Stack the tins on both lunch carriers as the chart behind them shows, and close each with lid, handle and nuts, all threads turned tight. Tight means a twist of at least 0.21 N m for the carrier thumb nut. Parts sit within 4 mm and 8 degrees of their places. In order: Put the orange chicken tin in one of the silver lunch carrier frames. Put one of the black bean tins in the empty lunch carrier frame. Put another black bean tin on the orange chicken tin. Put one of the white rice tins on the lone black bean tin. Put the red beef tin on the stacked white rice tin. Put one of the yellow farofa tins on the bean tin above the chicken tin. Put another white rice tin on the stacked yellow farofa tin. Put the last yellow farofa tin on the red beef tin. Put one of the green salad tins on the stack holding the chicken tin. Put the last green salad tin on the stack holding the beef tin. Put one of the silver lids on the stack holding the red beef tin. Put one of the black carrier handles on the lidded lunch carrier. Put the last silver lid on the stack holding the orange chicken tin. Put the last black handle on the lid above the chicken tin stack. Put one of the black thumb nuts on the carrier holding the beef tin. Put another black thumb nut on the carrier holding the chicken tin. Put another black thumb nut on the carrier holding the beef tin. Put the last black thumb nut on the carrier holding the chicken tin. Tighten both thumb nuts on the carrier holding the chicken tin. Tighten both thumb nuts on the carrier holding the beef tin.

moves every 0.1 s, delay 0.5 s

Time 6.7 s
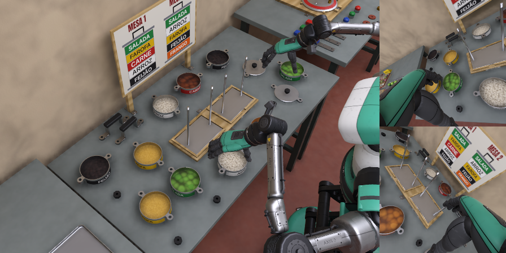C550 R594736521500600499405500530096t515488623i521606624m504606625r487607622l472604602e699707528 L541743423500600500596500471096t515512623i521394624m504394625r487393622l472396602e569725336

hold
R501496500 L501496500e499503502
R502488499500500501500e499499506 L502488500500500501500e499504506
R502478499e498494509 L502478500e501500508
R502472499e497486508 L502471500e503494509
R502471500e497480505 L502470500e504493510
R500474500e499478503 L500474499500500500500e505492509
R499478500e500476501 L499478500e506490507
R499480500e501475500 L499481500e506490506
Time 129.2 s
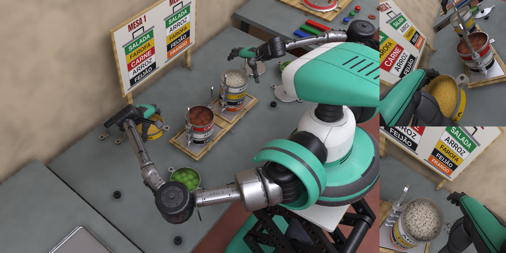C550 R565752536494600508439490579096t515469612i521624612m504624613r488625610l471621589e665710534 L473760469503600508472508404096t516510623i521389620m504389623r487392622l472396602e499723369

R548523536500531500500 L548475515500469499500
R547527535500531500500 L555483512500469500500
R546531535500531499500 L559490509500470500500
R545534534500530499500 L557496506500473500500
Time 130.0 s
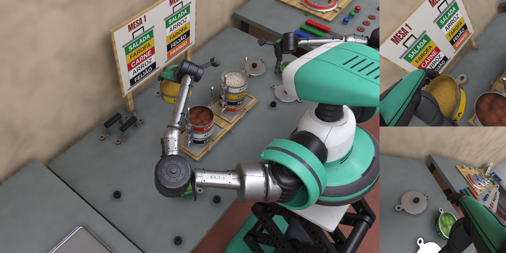C550 R604765566501600508520492598096t515469612i521624612m504624613r488625610l471621589e684712525 L500730486496600508554509416096t515510623i521389620m504390623r487392622l472396602e498705378

R509517507 L502505499499499499500
R502509501500502500500 L501503499
hold
hold
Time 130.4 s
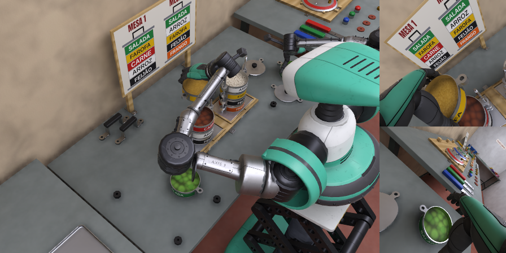C550 R622778579504600506556492583096t515469612i521624612m504624613r488625610l471621589e684713525 L517730487493599507574510434096t515510623i521389620m504390623r487392622l472396602e499700392

L500499500
R500500500
hold
hold
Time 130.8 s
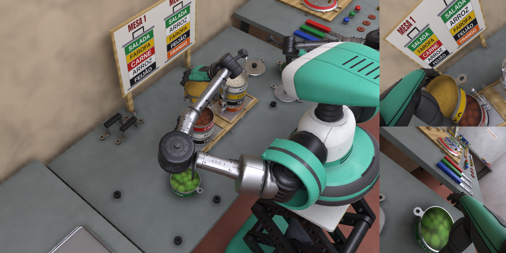C550 R626785582505600506564492577096t515469612i521624612m504624613r488625610l471621589e683714526 L518732487494600507575509435096t515510623i521389620m504390623r487392622l472396602e500700394

R500502500 L501501499
R501504500 L501503499500500501500
R501506500 L501504499
R501505500 L502504499500499501500
R501505500 L502504498
R501506499 L502504498
R501506499 L501503499500500501500
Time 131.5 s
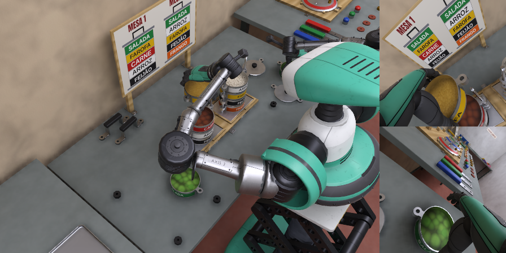C550 R626785582505600506564492577096t515469612i521624612m504624613r488625610l471621589e682714526 L518732487494600506575509435096t515510623i521389620m504390623r487392622l472396602e500700394

R501506500 L501504499
R501505500 L501504499
R501506500 L501504500
R500506500 L500504500
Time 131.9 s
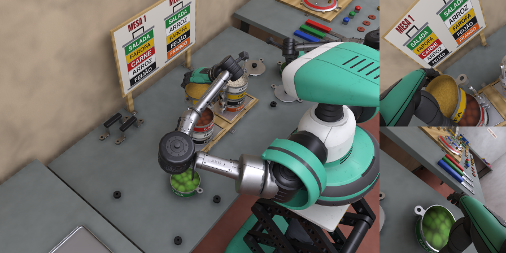C550 R626787582505600506564492577096t515469612i521624612m504624613r488625610l471621589e682714526 L519735487493600506576509435096t515510623i521389620m504390623r487392622l472396602e500701394

R500506500 L500505500
R500505500 L500505499
R500505500 L501504499
R500506500 L501503499
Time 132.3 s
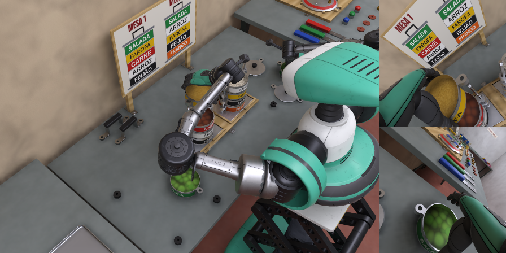C550 R626790582505600506564492577096t515469612i521624612m504624613r488625610l471621589e682715526 L519736487492599506576510435096t515510623i521389620m504390623r487392622l472396602e499702394

R500506499 L500504500
R500506499500501499500 L500504500
R500506499 L500504500
L500504500
